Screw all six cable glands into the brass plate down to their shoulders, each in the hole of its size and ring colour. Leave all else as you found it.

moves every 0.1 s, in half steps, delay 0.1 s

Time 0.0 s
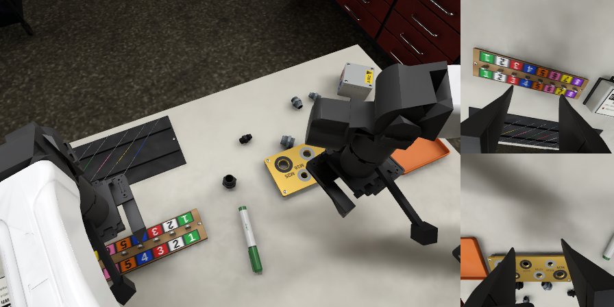C562 R553627289502600499415501448075 L447627269502600498414501448075

hold
E490500
E466499
E432499
E400498
E379497
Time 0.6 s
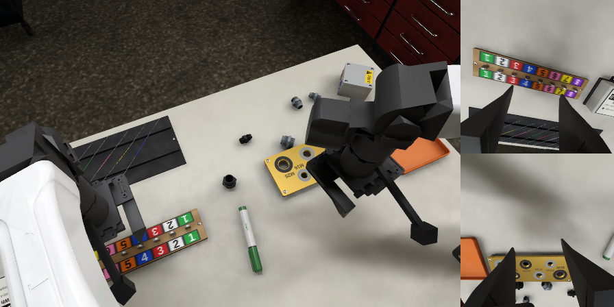C562 R553627289502600499415501448075 L447627269502600498414501448075

E373497
E386498
E413498
hold
hold
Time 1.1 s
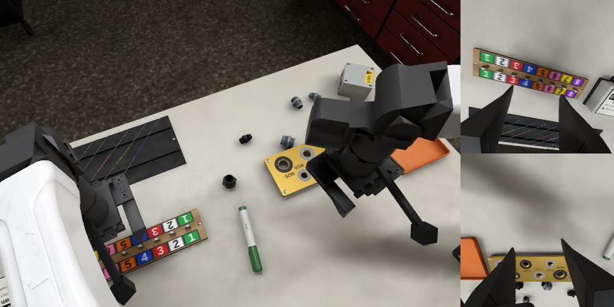C562 R553627289502600499415501448075 L447627269502600498414501448075

hold
hold
hold
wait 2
R498504524503500503500
R492508552507498506500
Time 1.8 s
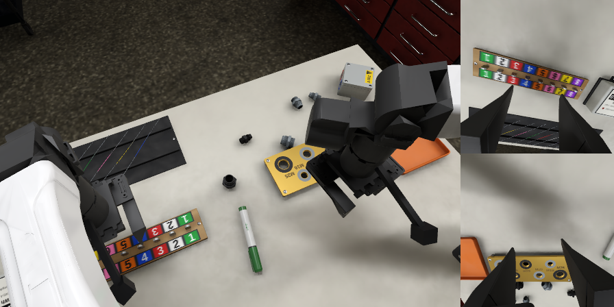C562 R553627290502600499415501448075 L447627269502600498414501448075

R486512585513500514500
R478516606520502520468
R474524619523502521500
R480528623524502517500
R481526625525504515500
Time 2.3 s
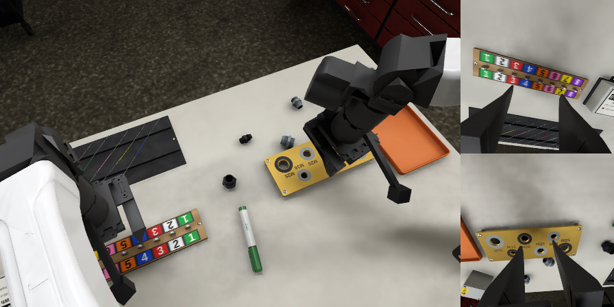C562 R548631315486598515414496449043 L447627269502600498414501448075

R480524623527504514500
R477520624529506514500
R472518627531506517500
R472518627531508515500
R475522626532510513500
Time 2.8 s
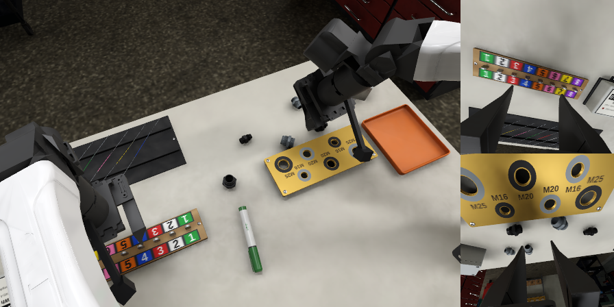C562 R542634342475589537413495451043 L447627269502600498414501448075

R478530622531510508500
R481536617531510508500
R489544586522508504500
R499548549512506501500
R507540520
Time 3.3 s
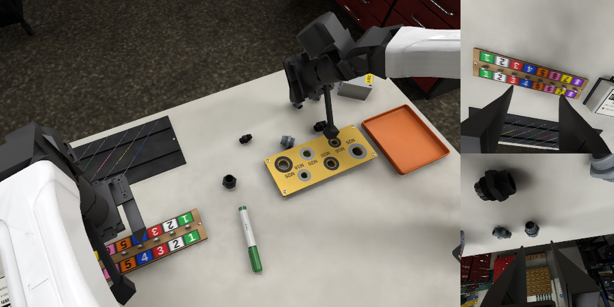C562 R537641366472577558410499457043 L447627269502600498414501448075

R509528506
R506520502499500496500
hold
R508516502
R507510504501502498500
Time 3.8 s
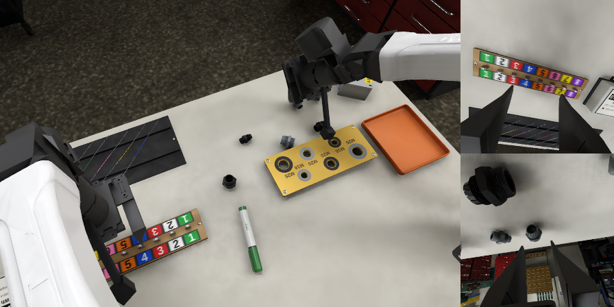C562 R537643368472576559409499458043 L447627269502600498414501448075

R505504503502502501500
R505504503
hold
hold
R505516503500500500500
R507532504500498500500
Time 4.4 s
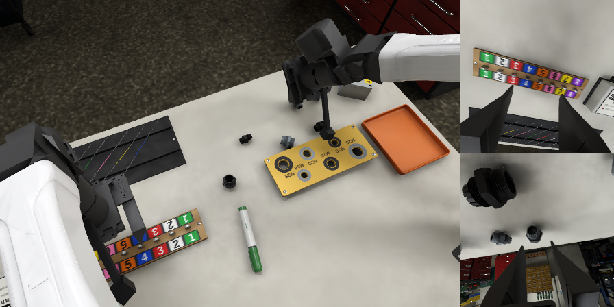C562 R538644368472576559409499458043 L447627269502600498414501448075

R507538504
R505536503
R504534501
R505532497
R507528498
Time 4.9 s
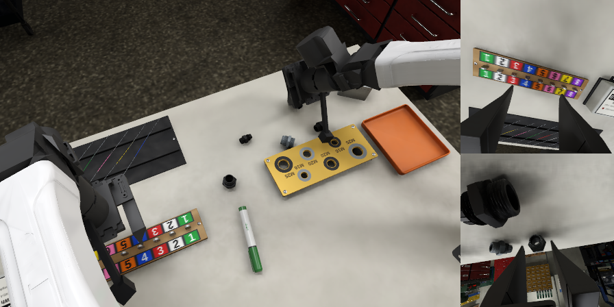C562 R538649369471575560409499458043 L447627269502600498414501448075

hold
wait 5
R499506498500500500500
R495500497501500502460
R499498498499500502460
R499500498500500500468
